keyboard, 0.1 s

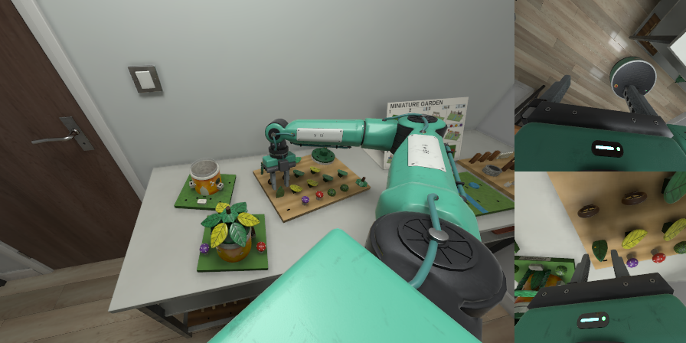R 88 523 501, 10 96 -27, 94 0 33, 41. L -584 287 -151, 0 100 0, 79 0 61, 110. Base. Head -38 42. Camera 601, 0 67 74, 100 0 0

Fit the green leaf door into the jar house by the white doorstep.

R> f10
